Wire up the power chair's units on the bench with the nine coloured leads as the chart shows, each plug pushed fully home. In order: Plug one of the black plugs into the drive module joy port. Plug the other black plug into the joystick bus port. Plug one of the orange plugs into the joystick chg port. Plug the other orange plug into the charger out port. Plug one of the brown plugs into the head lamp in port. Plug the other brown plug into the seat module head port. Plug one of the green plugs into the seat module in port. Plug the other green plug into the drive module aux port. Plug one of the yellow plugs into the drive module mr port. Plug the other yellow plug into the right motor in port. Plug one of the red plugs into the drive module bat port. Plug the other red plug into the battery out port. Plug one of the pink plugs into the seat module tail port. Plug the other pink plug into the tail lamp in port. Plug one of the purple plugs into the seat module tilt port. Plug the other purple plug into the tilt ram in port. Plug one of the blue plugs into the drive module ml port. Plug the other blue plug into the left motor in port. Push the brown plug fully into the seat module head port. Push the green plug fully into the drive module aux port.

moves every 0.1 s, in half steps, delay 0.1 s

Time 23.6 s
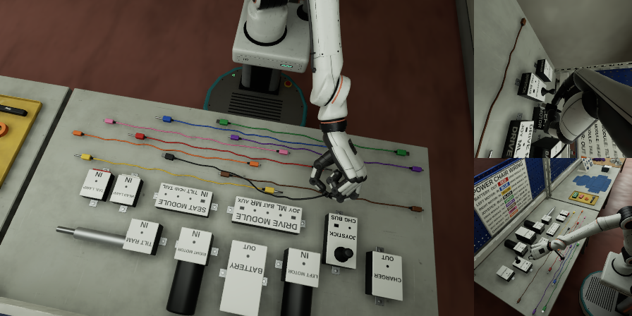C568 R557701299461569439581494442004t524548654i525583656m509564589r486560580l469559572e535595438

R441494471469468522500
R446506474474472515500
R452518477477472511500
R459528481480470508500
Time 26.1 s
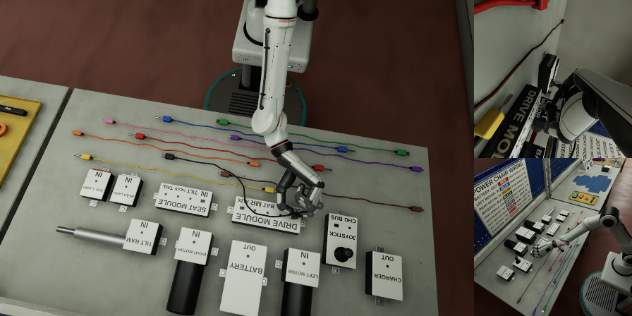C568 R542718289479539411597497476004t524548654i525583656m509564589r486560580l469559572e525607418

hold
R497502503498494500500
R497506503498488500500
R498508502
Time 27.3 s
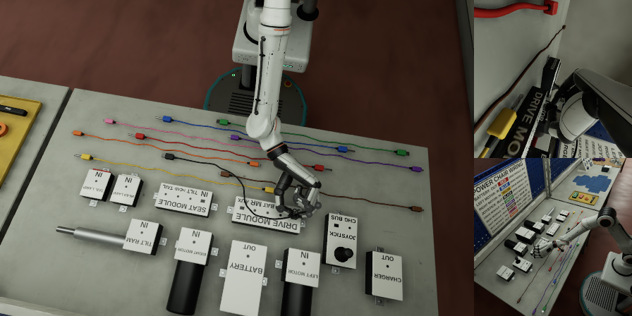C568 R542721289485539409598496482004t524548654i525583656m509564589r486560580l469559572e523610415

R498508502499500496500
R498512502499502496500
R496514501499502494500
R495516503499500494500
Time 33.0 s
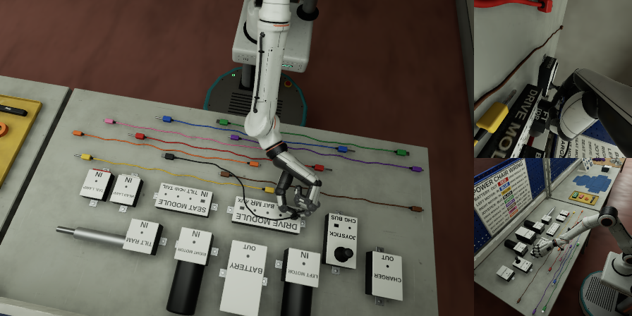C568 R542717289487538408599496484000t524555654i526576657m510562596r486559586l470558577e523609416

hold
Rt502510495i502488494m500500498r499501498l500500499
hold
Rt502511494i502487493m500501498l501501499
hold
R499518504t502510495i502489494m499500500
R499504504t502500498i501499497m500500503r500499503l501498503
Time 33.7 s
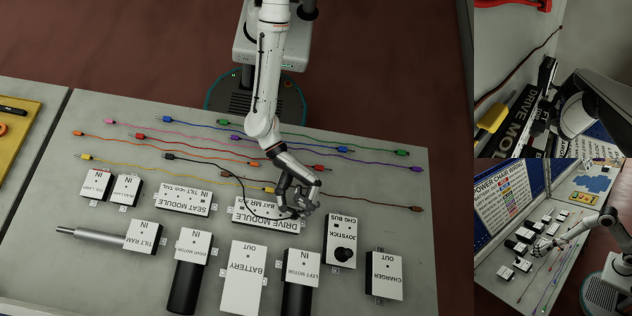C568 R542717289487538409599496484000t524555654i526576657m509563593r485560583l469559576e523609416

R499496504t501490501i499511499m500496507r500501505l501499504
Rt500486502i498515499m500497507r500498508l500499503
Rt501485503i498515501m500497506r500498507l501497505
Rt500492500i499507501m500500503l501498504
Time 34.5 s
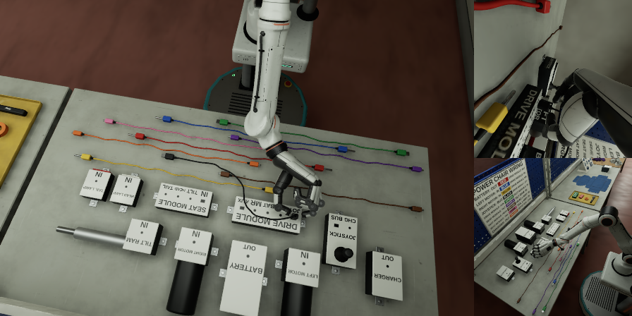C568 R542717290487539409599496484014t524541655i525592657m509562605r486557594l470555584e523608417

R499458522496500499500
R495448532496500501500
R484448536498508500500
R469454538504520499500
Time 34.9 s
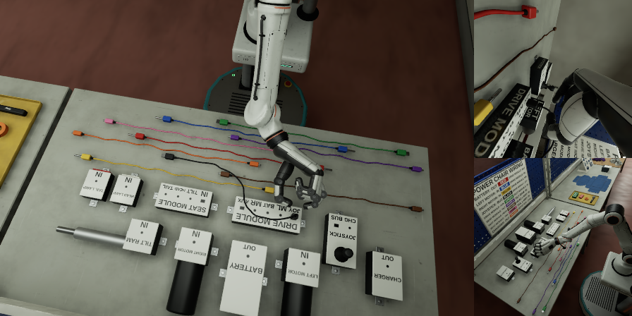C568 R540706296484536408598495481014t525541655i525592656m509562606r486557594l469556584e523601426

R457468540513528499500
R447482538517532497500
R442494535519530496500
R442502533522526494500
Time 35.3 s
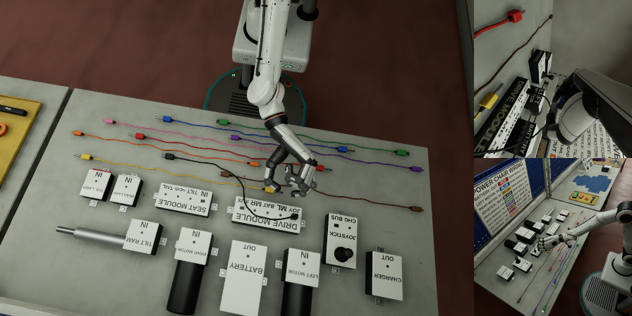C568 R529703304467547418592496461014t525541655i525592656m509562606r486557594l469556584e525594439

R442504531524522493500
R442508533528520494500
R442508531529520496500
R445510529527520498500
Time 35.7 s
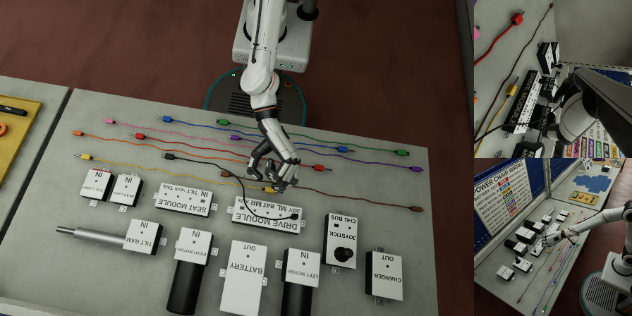C568 R516706312458563435585501447014t525541655i525592656m509562606r486557594l469556584e524592445

R448510526525520499500
R454508523520520502500
R459506518516520503500
R464506517513518505500
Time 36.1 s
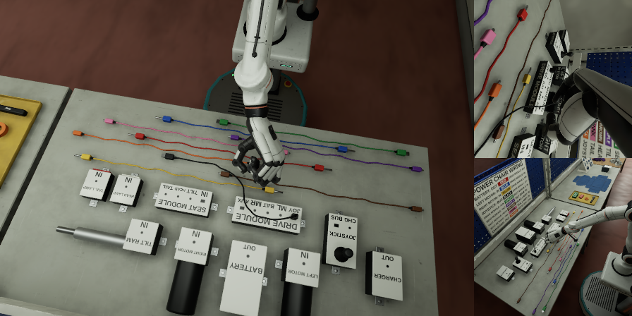C568 R505708318450572452576510436014t525541655i525592656m509562606r486557594l469556584e523591447

R468506516509516504500
R477504513507512504500
R481504510505510503500
R481504510505510505500
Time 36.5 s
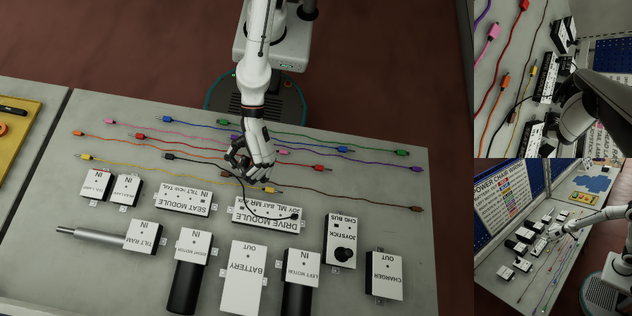C568 R499710321444573461569516430014t525541655i525592656m509562606r486557594l469556584e523591447

R481504510503510505500
R489500506502508502500
R493500503
hold
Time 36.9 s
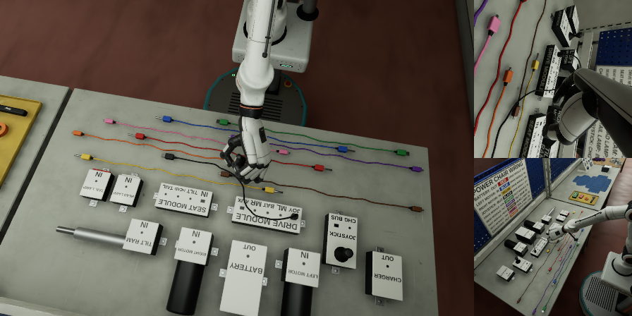C568 R496710322441572465565518427014t525541655i525592656m509562606r486557594l469556584e523591447

hold
hold
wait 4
R479506512500512500500
R458514524502522500500t500501500
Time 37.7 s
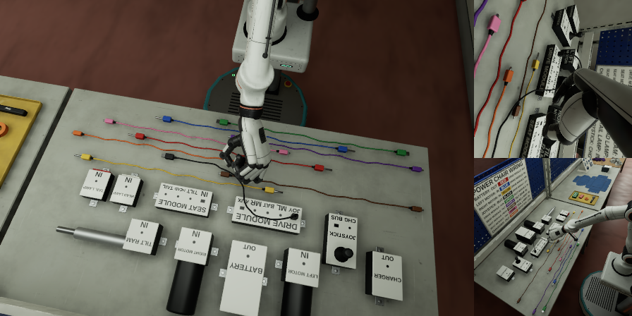C568 R495710322440572466564518426014t525541655i525592656m509562606r486557594l469556584e523591447

R458512526502522500500
R466506517500518502500
R467504513497516503500
R462506514497516503500
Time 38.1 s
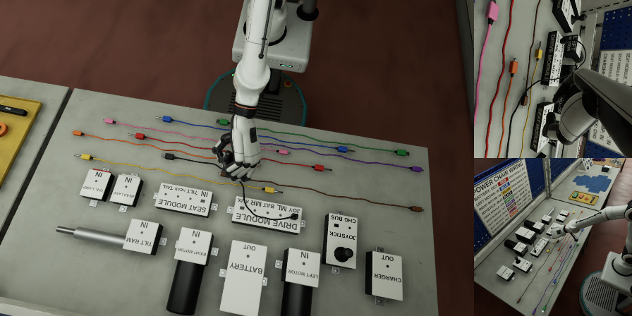C568 R486713327435572476552519417013t525542655i525592656m509562606r486557594l469556584e523591447

R455506517495520503500
R438512524491528504500
R424514529488532508500
R418514530486534507500
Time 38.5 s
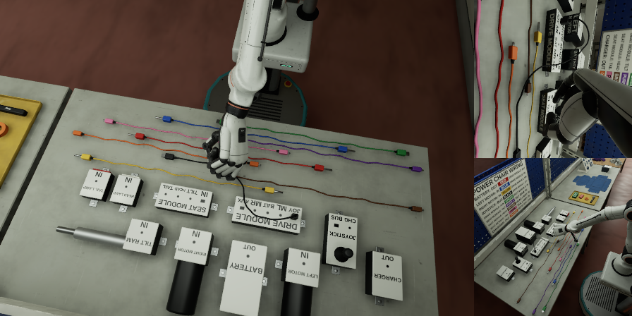C568 R474716332430570485535516408013t525542655i525592656m509562606r486557594l469556584e521592445

R418516530486536507500
R420518528488536508500
R423520527488534510500
R427522525488534510500
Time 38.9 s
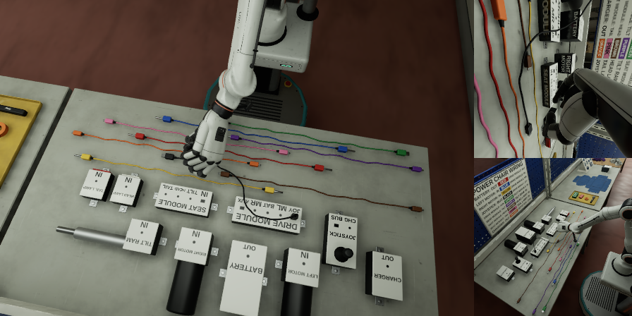C568 R456719339424565498509508401013t525542655i525592656m509562606r486557594l469556584e517595439

R436524523490532510500
R451522518494528509500
R471520512496520507500
R489510506
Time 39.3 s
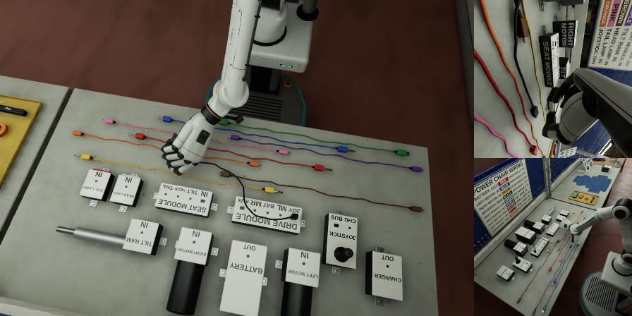C568 R443724344422561511486501401013t525542655i525592656m509562606r486557594l469556584e514599431

R497502503500502502500
hold
hold
R497510505
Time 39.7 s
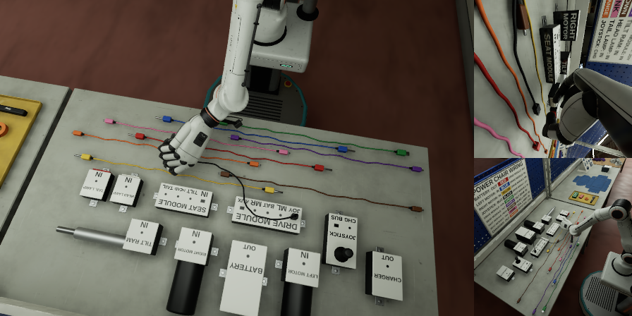C568 R442725344421561513484500401013t525542655i525592656m509562606r486557594l469556584e514600430

R494522509502502502500
R494534509
R494540507
R497536505502500500500
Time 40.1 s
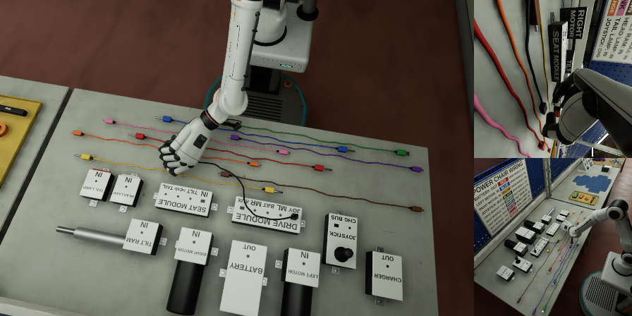C568 R441732346421560514483501401013t525542655i525592656m509562606r486557594l469556584e512603425

R500524502
R502510500
R500502502
hold
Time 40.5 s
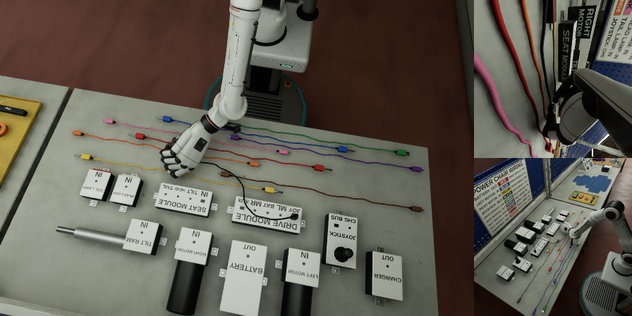C568 R441736346421559515483502401013t524542655i525592656m509562606r486557594l469556584e511605423

R500500502500502500500
hold
hold
R500498502
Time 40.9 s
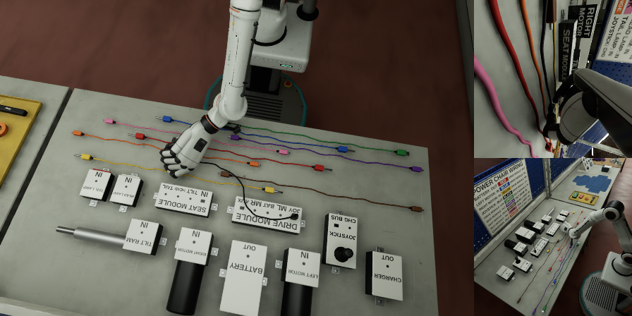C568 R441735346421559515482502402013t524542655i525592656m509562606r486557594l469556584e512605423

Rt502501500
R500498502
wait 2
R502498502t501503500i500497500
Rt500505500i500495500
hold
Ri501495500
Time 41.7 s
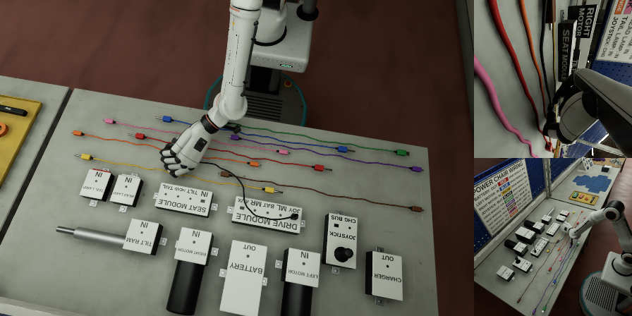C568 R441735346421559515482502402008t524546655i525588657m509562606r486557594l469556584e512605423

Rt501502500i501495500
Ri501495500
Rt501499499i500499499
Rt501506497i501493497m500500498r500500498l501500498
Rt501513494i502487493m500499495r500500496l501501496
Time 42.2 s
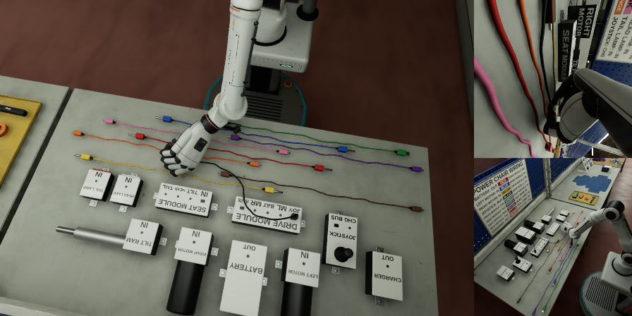C568 R441735346421559515482502402006t524546655i526584657m509562606r486557594l469556584e512605423

Rt502518492i503483491r500500496
R500498502t502517493i503484492m500500495r500500496l501501496
Rm500500495r500500496l501501497
Rr500501496l501501497
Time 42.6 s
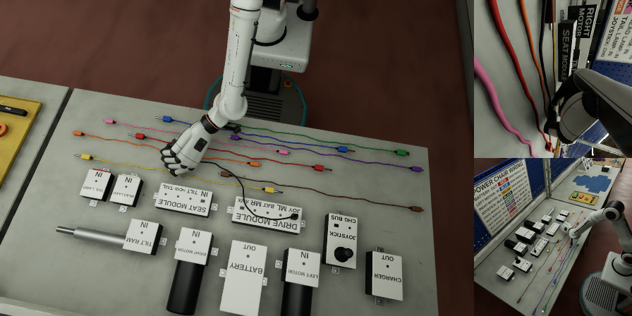C568 R441735346421559515482502402003t524548654i526583656m509561599r486557589l470557579e512605423

Rm500500496r500501496l500501497
Rm500500496r500501496l500501497
R500496502
R502480502m500500496r500501496l500501497
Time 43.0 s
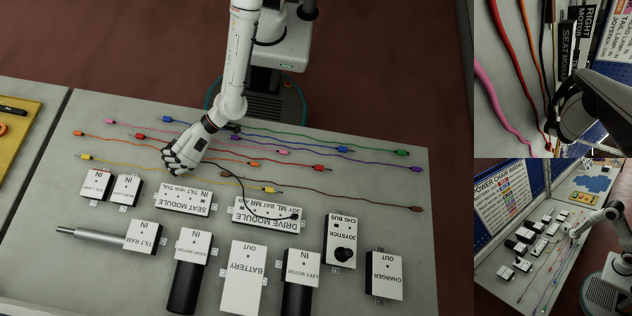C568 R441735346421559515482502402003t524548654i526583657m509561594r486558584l470558575e512605423

R504460501
R513438497m500501497r499501497l500501498
R522428492
R529424488499508494500m500502499r499502499
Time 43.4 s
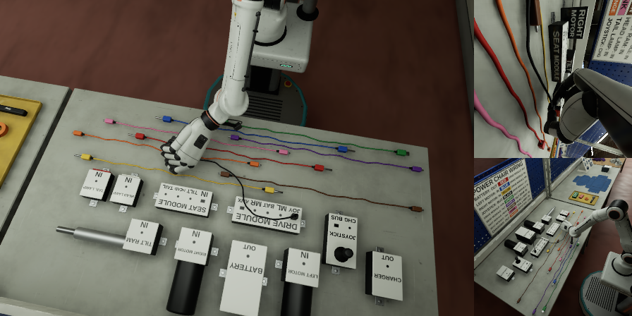C568 R443725345421559515483502402003t524548654i526583657m509562590r486559580l469559573e515599431

R534428485497514487500
R541432482495520483500
R545436481494522480500
R550440478494524478500
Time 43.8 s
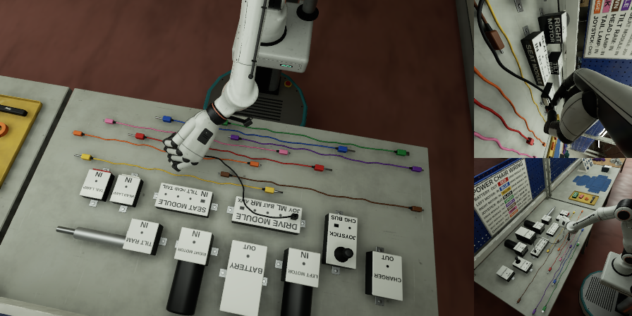C568 R451711342429567521472501404004t524548654i526583657m509564589r485560580l469560572e520595438

R554446477493526476500
R559448474491526476500
R559454474489528477500
R563462474489528477500
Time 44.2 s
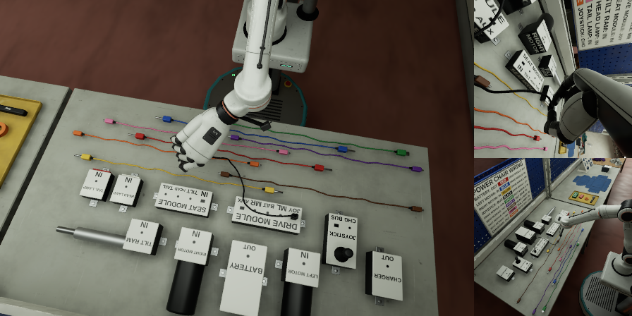C568 R465700336446580528454501411004t524548654i526583657m509564589r485560580l469560572e523594439

R565468475489526477500
R565470473487528477500
R565474473484528478500
R567478471484528480500
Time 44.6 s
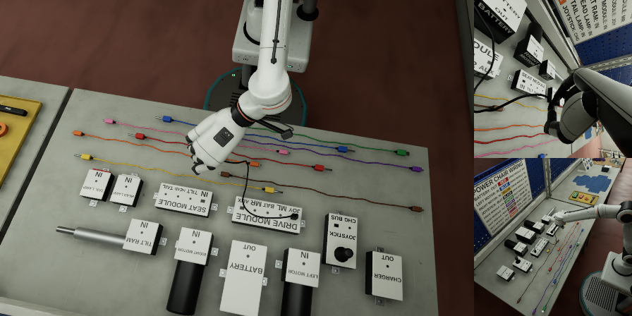C568 R480694330467590528437501422004t524548654i526583657m509564589r485560580l469560572e526595437

R569482474483526482500
R569484472481526482500
R569486474481526482500
R569490474481526484500
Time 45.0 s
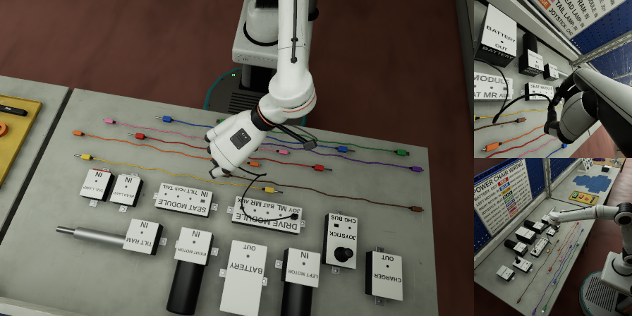C568 R496690322484597520422500437004t524548654i526583657m509564589r485560580l469560572e529597434

R569492474479526485500
R569494474478526487500
R571496474478526487500
R571498474476526487500
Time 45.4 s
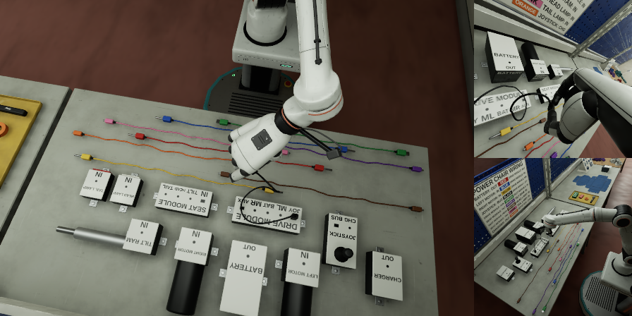C568 R513689315497600506411500454004t524548654i526583657m509564589r485560580l469560572e533598431

R571500474476526489500
R573500473475526491500
R573504473475524491500
R571508474475524493500
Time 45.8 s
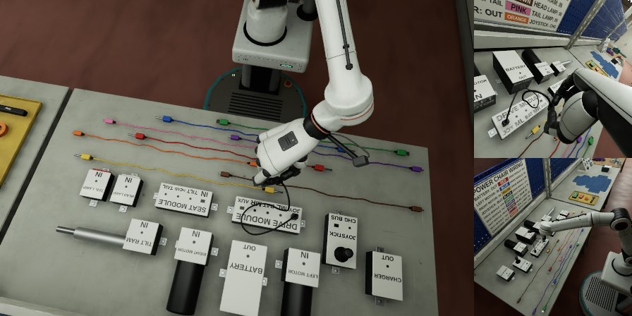C568 R530690308503599487404500474004t524548654i526583657m509564589r485560580l469560572e539601428

R570508476475524495500
R570510476475526495500
R573512475474526497500
R573518475476526499500
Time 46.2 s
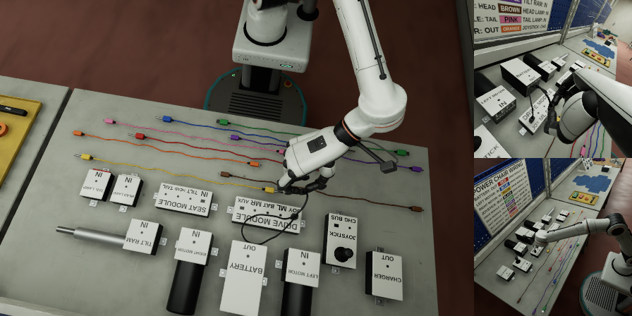C568 R546692300501595468400499494004t524548654i526583657m509564589r485560580l469560572e547606422

R571522474476524499500
R569526474473524500500
R569530476473524500500
R564538477479520502500
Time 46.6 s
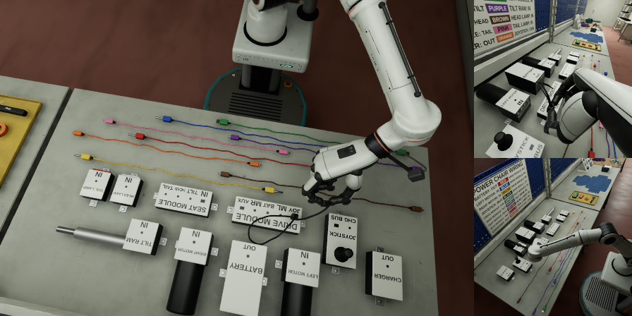C568 R561697293492587451401499514004t524548654i526583657m509564589r485560580l469560572e558618414

R558544478483516503500
R547552481489508502500
R533554487
R518546492
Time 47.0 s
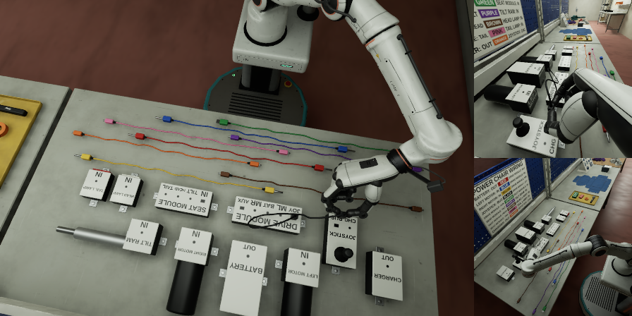C568 R573708288485581444403499524004t524548654i526583657m509564589r485560580l469560573e567633407

R507534497
R502516502
hold
hold
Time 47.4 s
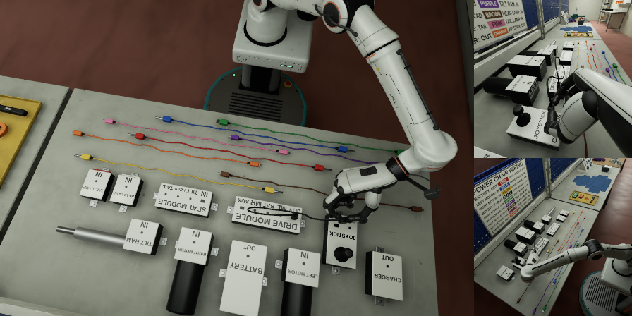C568 R575714287485581443403499524004t524548654i526583657m509564589r485560580l469560572e568635406

R498498502
hold
hold
R498496502
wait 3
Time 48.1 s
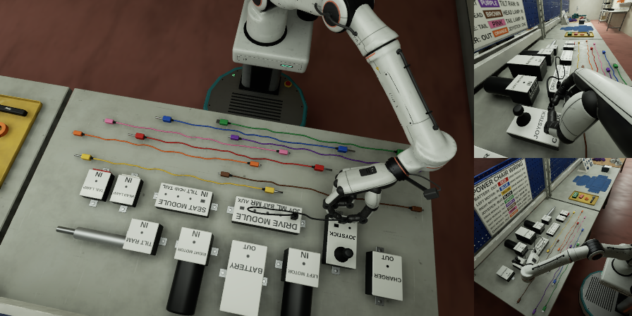C568 R574714287486581443403499523004t524548654i526583657m509564589r485560580l469560572e568635406

R497514497500502500500
R495528493502504502500
R495528493
R498516500
